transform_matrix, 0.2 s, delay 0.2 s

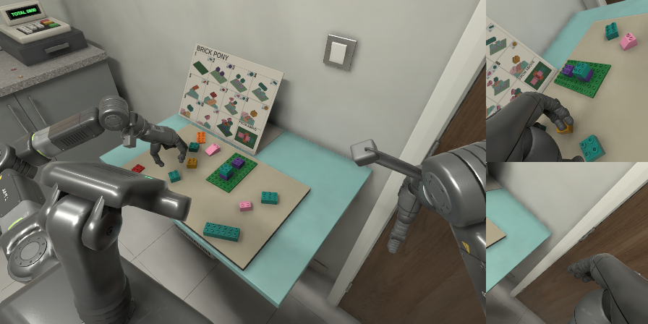R 420 -317 296, 0 0 -100, 100 0 0, 96, tips 15 -12 123, 21 106 124, 4 106 125, -13 107 122, -28 104 102. L 467 288 93, 1 0 -100, -82 57 -1, 44, tips 15 -17 124, 23 -76 125, 7 -76 125, -10 -40 66, -21 -40 59. Base. Camera 58 -241 681, 61 39 -69, 53 -85 -1
right matrix: 0.000 1.000 -0.002 0.420 1.000 0.000 0.001 -0.317 0.001 -0.002 -1.000 0.296; gripper: 0.096; thumb: 0.015 -0.012 0.123; index: 0.021 0.106 0.124; middle: 0.004 0.106 0.125; ring: -0.013 0.107 0.122; little: -0.028 0.104 0.102
left matrix: -0.569 -0.823 0.005 0.467 -0.823 0.569 -0.005 0.288 0.001 -0.007 -1.000 0.093; gripper: 0.044; thumb: 0.015 -0.017 0.124; index: 0.023 -0.076 0.125; middle: 0.007 -0.076 0.125; ring: -0.010 -0.040 0.066; little: -0.021 -0.040 0.059
base: 0.000 0.000 0.000

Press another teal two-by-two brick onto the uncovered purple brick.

right matrix: 0.000 1.000 -0.004 0.421 1.000 0.000 0.001 -0.317 0.001 -0.004 -1.000 0.295
left matrix: -0.617 -0.787 0.000 0.458 -0.787 0.617 -0.002 0.304 0.002 -0.001 -1.000 0.081; ring: -0.010 -0.040 0.065
